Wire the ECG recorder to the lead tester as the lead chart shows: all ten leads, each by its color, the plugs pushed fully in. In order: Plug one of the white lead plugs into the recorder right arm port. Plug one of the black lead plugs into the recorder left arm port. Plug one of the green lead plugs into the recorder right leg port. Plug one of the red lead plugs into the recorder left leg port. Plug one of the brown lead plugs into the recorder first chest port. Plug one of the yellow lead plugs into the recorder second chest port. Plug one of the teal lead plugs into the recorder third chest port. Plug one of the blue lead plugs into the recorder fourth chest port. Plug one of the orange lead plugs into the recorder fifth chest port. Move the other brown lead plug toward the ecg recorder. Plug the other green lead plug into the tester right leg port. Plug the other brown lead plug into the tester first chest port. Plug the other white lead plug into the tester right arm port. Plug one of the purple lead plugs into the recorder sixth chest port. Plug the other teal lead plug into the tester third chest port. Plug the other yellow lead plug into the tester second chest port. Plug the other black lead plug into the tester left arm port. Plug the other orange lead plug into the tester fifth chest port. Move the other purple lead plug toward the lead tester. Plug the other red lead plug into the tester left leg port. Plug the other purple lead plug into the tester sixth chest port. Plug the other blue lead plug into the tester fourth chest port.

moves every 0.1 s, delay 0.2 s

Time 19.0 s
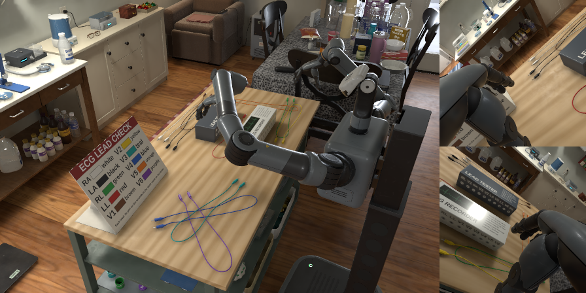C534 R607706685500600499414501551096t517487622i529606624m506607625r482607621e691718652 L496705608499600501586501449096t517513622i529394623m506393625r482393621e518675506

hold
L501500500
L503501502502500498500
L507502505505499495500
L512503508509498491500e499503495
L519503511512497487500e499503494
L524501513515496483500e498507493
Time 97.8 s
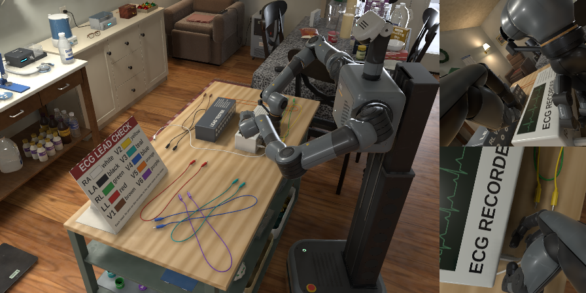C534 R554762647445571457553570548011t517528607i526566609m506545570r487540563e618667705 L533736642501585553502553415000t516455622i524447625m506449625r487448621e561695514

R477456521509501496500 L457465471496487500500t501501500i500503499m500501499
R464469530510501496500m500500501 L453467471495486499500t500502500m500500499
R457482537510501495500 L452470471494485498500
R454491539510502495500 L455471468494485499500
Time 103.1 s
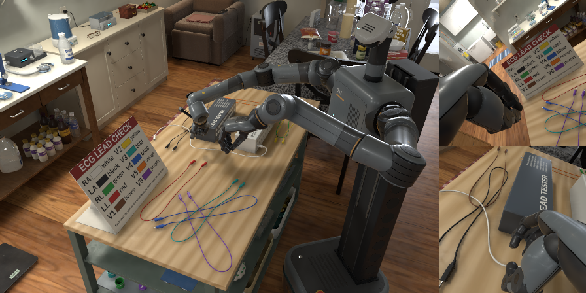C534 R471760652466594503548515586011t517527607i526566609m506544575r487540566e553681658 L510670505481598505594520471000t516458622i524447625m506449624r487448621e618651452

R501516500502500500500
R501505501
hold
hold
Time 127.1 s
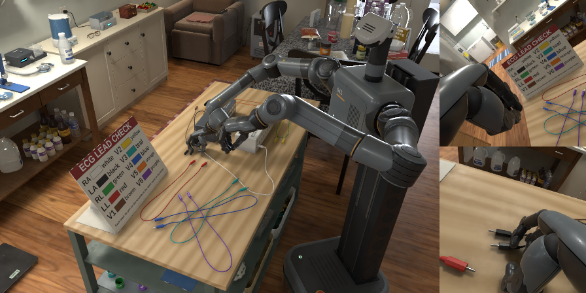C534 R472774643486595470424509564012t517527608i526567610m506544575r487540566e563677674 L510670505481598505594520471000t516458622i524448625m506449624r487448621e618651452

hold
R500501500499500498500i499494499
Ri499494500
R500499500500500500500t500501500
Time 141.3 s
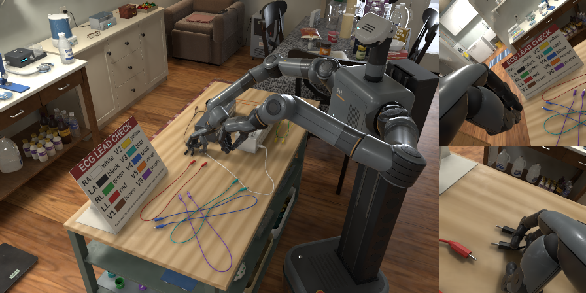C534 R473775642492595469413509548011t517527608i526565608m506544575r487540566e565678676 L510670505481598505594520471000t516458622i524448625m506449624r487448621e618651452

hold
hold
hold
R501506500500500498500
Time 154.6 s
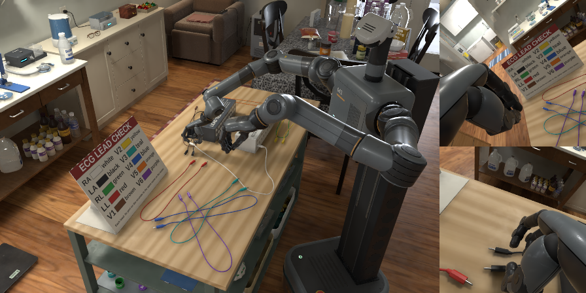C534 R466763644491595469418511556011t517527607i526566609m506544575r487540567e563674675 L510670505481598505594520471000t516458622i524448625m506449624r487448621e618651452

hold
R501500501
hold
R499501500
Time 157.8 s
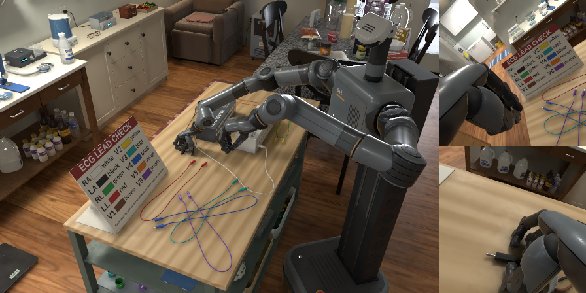C534 R456777647489595469420510559011t517527608i526566609m506544575r487540567e558688663 L510670505481598505594520471000t516458622i524448625m506449624r487448621e618651452

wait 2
Rt501503499i500497500
R500500499500499499500t500505499i499495500
Rt500504500
Rt500503500i500495500
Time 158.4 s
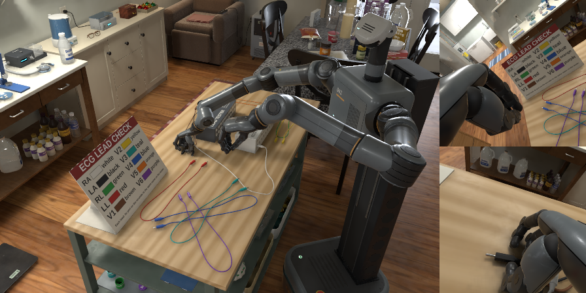C534 R456777647489595469420510559011t517527608i526565609m506544575r487540567e558688663 L510670505481598505594520471000t516458622i524448625m506449624r487448621e618651452

Ri499495500
Ri499495500
Rt500502500i500495500
Rt500501500i500499500
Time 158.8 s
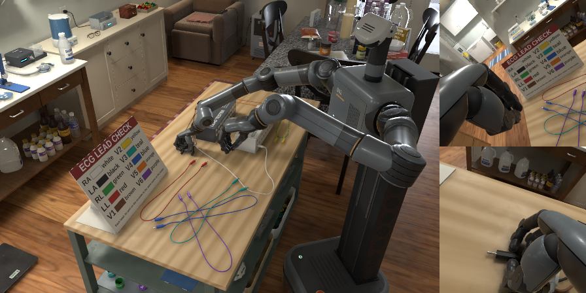C534 R456777647490595469420510558003t517532608i525559609m506544575r487540567e558688663 L510670505481598505594520471000t516458622i524448625m506449624r487448621e618651452

R500501500t501505498i500495497m500500499r500500499
Rt501511494i499490493m500500497r500500497
Rt502515492i499486491
Rm500500497r500500497
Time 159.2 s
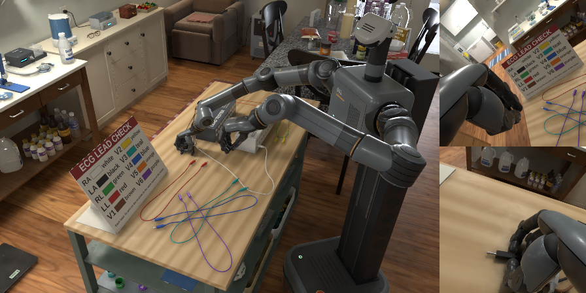C534 R456777647490595469420510558001t517533608i525556609m506544575r487541567e558688663 L510670505481598505594520471000t516458622i524448625m506449624r487448621e618651452

Rt503514494m500500497r500500497
Rt503509497i499491496m500500497r500500497
Rt503506498i499494497m500500497r500500497
R500498500m500500497r500500497
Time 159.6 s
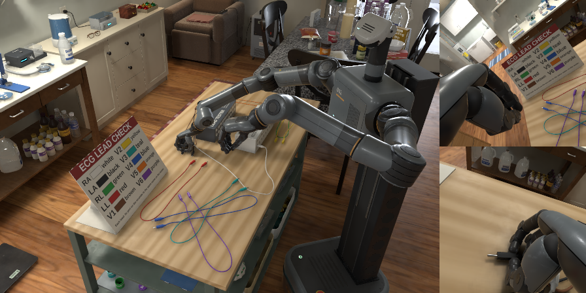C534 R456778647490595469420510558000t516534606i525554608m506544571r487541563e558688663 L510670505481598505594520471000t516458622i524448625m506449624r487448621e618651452

R500486500m500500497
R499470500500502499500m500500497r500501497
R500456500499505498500t503508497i500492496m500500497
R501447499499508497500t503509496i499491495m500501498
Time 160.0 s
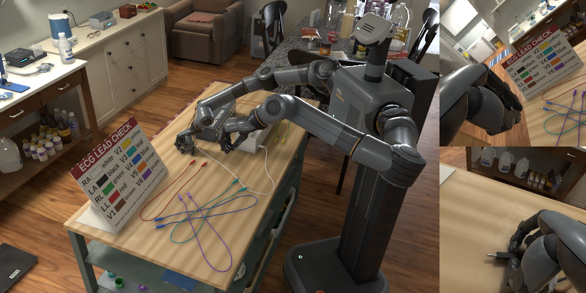C534 R456775647490595469420510558000t516534607i525554609m506544567r487541559e558687664 L509670505481598505594520471000t516458622i524448625m506449624r487448621e618651452

R503443496498510496500t503511495i499489493m500501498r500501499
R508445490498511495500t503513494i499488492
R518456478497512494500t504514493i499487491
R528469466497513494500t504516492i499486490
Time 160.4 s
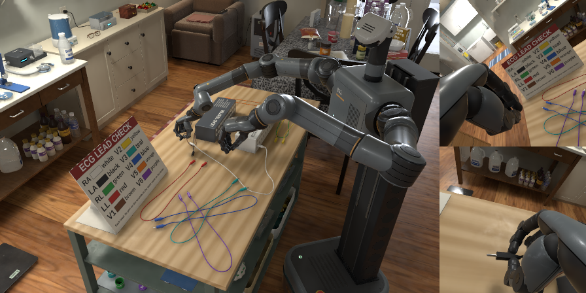C534 R457754646490594469427514567000t516534607i525554609m506545564r487542557e559673670 L510670505481598505594520471000t516458622i524448625m506449624r487448621e618651452

R534481459497514494500
R535490459497514495500
R531496464497512495500
R524499472497509496500
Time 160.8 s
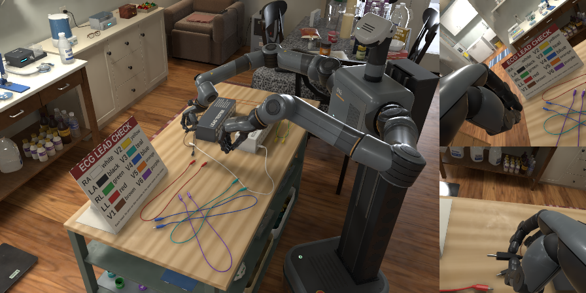C534 R468740634491594466443523579000t516535607i525554609m506545563r486542557e561664673 L510670505481598505594520471000t516458622i524448625m506449624r487448621e618651452

R514500483498505497500
Rt505513493i499487491r500501500
Rt504512494i499488492
Rt504507497i500492495r500501499
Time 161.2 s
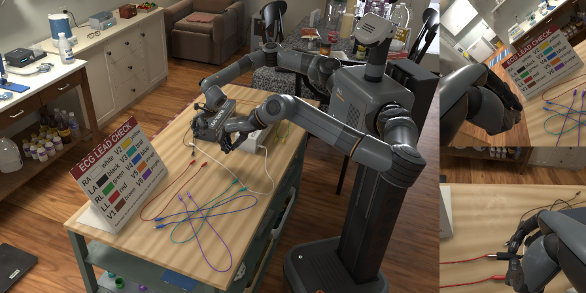C534 R478739622490593464455528585000t516535607i525554609m506545563r486542557e560663672 L510670505481598505594520471000t516458622i524448625m506449624r487448621e618651452

Rt504506497i500493496 B500500499
B500500490
B500500473
R501500502 L500500502 B500500454
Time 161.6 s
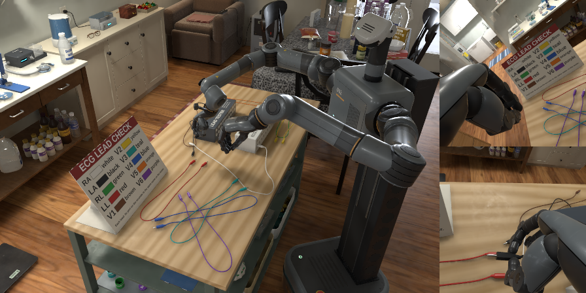C534 R478739622491593464456528585000t516534607i525554609m506545563r486544556e560663672 L509670505481598505594520471000t516458622i524448625m506449624r487448621e618651452

B500500441
R500501505 L499499505 B500500437
B500500440
B500500450
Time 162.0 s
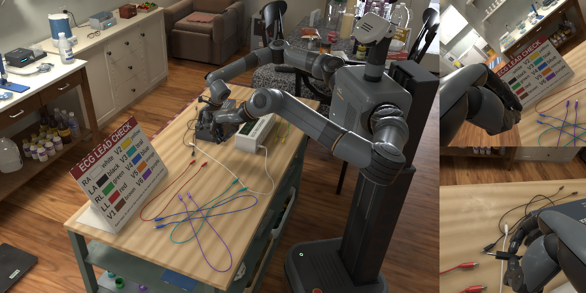C534 R485738641487593466466528590000t517534607i525554609m506545563r486544556e571663682 L502671522482598508590520460000t516458622i524448625m506449624r487448621e603651456

R501499497 L501500497 B500500466
R500499496 B500500484
R499499496 L501500496
hold
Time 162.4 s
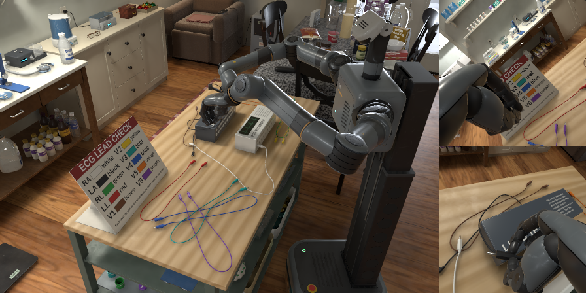C534 R496739666482593467479529593000t517533607i525554609m506545563r486544556e589663693 L495670545483598510583520448000t516458622i524448625m506449624r487448621e585651465

hold
R500500501
L500500501
hold
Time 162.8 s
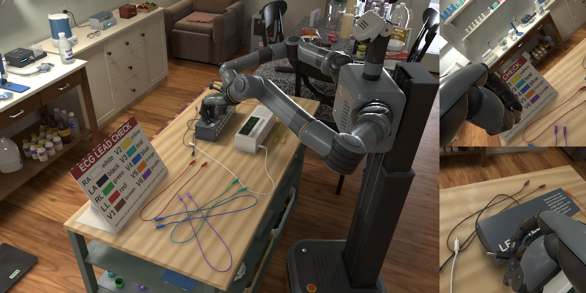C534 R497738667482593468481528594000t517533607i525554609m506545563r486544556e589663693 L495670546483598510582520446000t516458622i524448625m506449624r487448621e585651465

hold
hold
R508500486498504499500 L506507512
R518500473497509498500 L512514526501502501500
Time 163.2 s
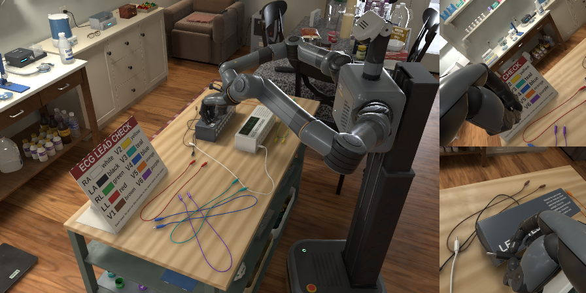C534 R497739667482593468480529594000t517533607i525554609m506545563r486544556e589663693 L495670546483598510582520446000t516458622i524448625m506449624r487448621e585651465

R528499464495513498500 L517522537501506502500
R536499460494515498500t502509496i499492495r500499501 L519526543502509502500
R546500462493517498500 L522530546503511503500
R553500468493517498500t502510496i499491494 L522531547503513504500
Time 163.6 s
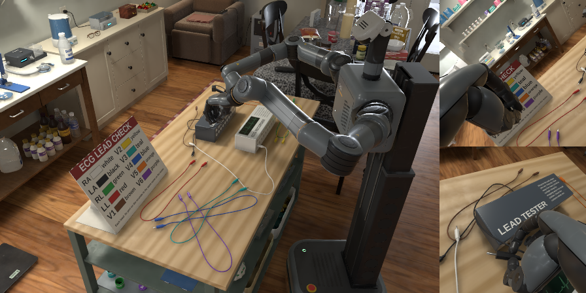C534 R504739657480592466492533594000t517533607i525554609m506545563r486544556e589663693 L499676556482598512580521443000t516458622i524448625m506449624r487448621e582653466

R559500477492517498500t503511495i499489493 L523532548504515503500e486520511
R561500485492517498500t503513494i499488492 L523532548504515503500
R563501493492517498500t504515493i499487491 L523532548505516503500
R564501498493516499500t504516492i499485490 L522532547505517503500
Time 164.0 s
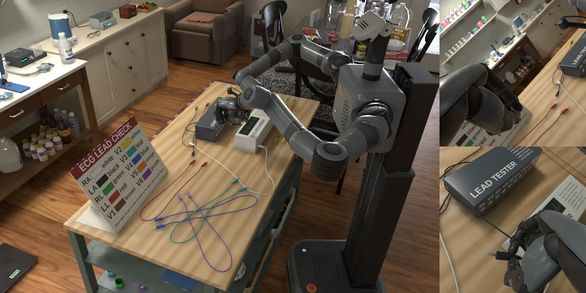C534 R526738643472589463516543589000t517534607i525554609m506545563r486543557e595662697 L508690577481596519566527430000t516458622i524448625m506449624r487448621e576662471

R565503500493516500500 L521532546506516503500
R564506501493515500500 L521532546506516503500
R559516501493515500500 L521533546506517503500
R548527502493514500500 L521534546506517502500
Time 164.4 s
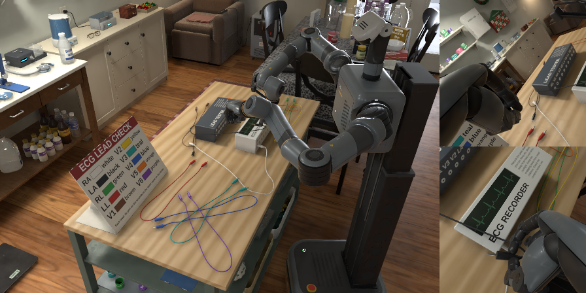C534 R553739642463585462537551577000t516534607i525554609m506545563r486543557e611655703 L518704598483594530546535419000t516458622i524448625m506449624r487448621e569674479

R523541504494512501500 L520535546506516501500e488517532
R498549506495511501500 L519535546505515501500e488512534
R487547507496509500500e480527501 L518537545505515501500e488508537
R487537507498506500500 L518538544505514501500e487501541
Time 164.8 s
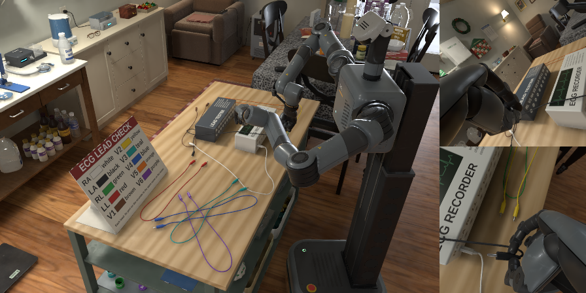C534 R572750643453580463551559562000t516534607i525554609m506545563r486543557e621652704 L527718619489590542523543413000t516458622i524448625m506449624r487448621e564684492

R492519504499503501500 L518537542505513500500e486490544
R499505502 L517536539505511500500
Rt505514493i499487490 L512532530503508501500e489473549
Rt504509496i499491494r500501499 L506526520501505501500e495481540
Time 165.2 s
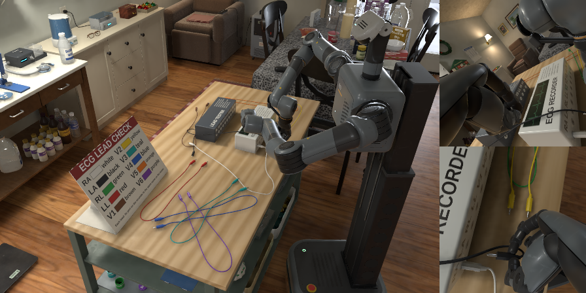C534 R566766645449578464556562555000t516534607i525554609m506545563r486543557e615662704 L536735639499587549504549413000t516458622i524448625m506449624r487448621e558684510

Rt504506497i500493495 L502515510e499492522
L499504502501500500500
hold
Rr500499501
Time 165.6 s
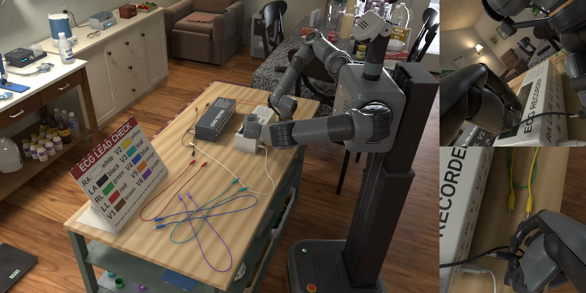C534 R567766646449578464556562554000t517534607i525554609m506545563r486543556e615662704 L540746649503586552496552415000t516458622i524448625m506449624r487448621e555676528

hold
hold
R496505504498499495500 L499508502501501499500
R491509508495498490500 L499515502503502498500
